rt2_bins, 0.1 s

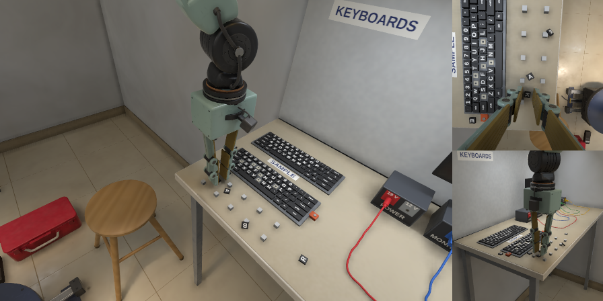R 818 -328 37, 1 0 -100, -99 10 -1, 25. Base. Camera 506 -639 495, 56 52 -65, 73 -68 8

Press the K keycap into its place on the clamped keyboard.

0 128 128 125 128 128 127 219 128 128 128
